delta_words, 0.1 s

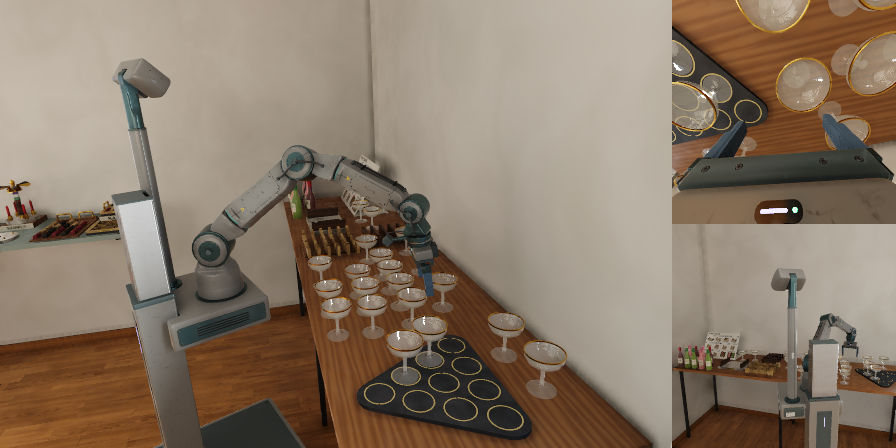R 221 570 1147, 14 99 1, 0 -1 100, 110. Base. Camera 729, -2 31 95, 100 6 0

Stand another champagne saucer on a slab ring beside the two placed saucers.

R right 8 down 1 away 58 ccw 1 tipright 2 B500500500
